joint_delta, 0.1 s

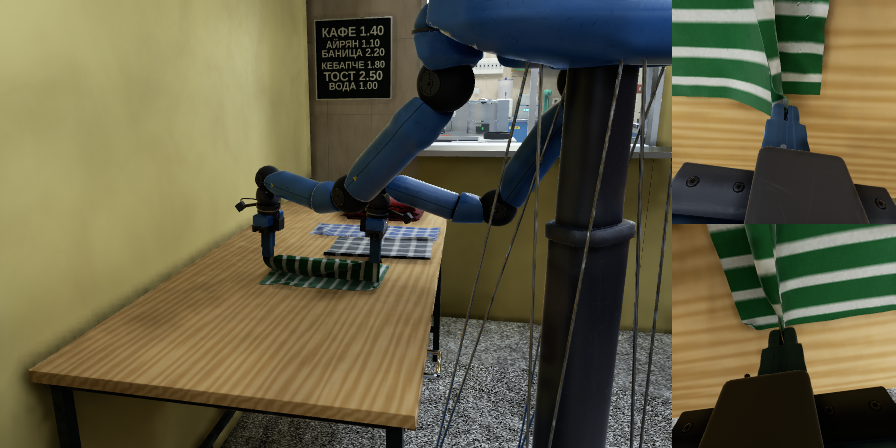R joints -43 24 84 0 -104 -2, 451 130 881, 5 4 -100, 71 -70 1, 2. L joints 15 40 58 0 -92 -162, 661 369 886, 9 2 -100, -55 84 -3, 2. Torso joints 696. Base. Camera -772 978 1359, 84 -49 -25, -51 -86 -2

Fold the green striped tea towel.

R487509447499522513498 L510510442501528480499 B500500500
